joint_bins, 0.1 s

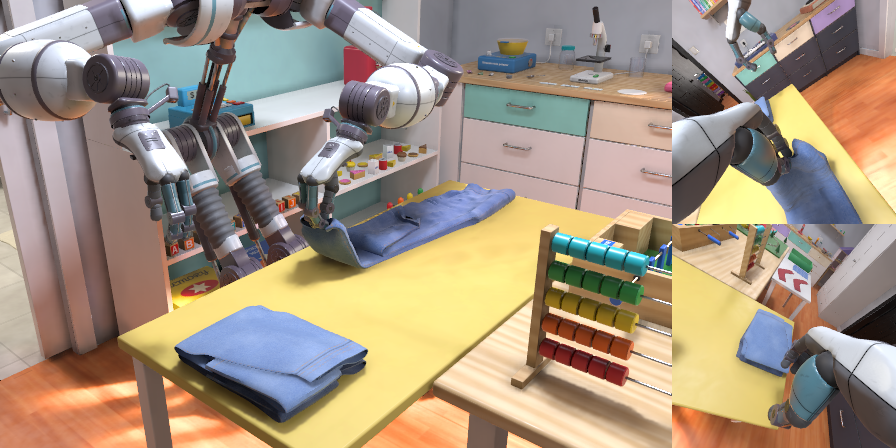R joints -28 64 52 122 -120 66 -154, 466 -611 204, -9 1 -100, 97 -24 -9, 69, tips 21 14 153, 30 102 154, 6 103 155. L joints 87 10 -82 97 69 -58 -12, 545 -289 119, 0 -1 -100, 5 100 -1, 0, tips 22 -52 151, 30 -70 154, 6 -67 153. Torso joints 458. Base. Camera 1345 -1261 635, -57 73 -39, 79 61 -2

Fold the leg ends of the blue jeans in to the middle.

128 128 128 128 128 128 128 148 128 128 128 128 128 128 128 128 128 127 134 131 133 132 130 124 0 128 128 128 128 128 128 128 128 128 128 128 128 128
